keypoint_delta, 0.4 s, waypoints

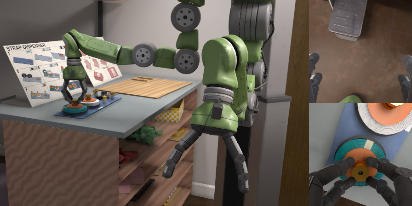R -333 383 1553, 0 100 0, 99 0 10, 16, tips 19 -16 147, 18 16 146, -18 16 146, -18 -17 146. L 108 316 666, -15 91 -39, -98 -8 20, 126, tips 18 74 147, 18 -74 147, -18 -74 147, -18 74 147. Base. Camera 449, 1 24 97, 100 -3 0

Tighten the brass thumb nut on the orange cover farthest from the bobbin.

R500501501521499480478499518t500505500i500495500m500495500r500504500 L500500500 B500500500
